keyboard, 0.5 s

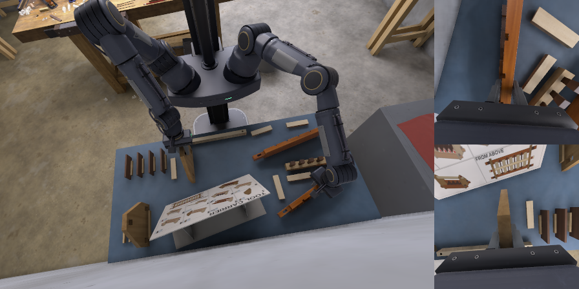R -228 791 332, 3 98 -20, -99 0 -15, 18. L 338 896 189, 0 100 1, -54 -1 84, 24. Base. Camera 947, -9 90 42, 99 10 0

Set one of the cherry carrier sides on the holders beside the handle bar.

R> x18 L> r22 w1 x24
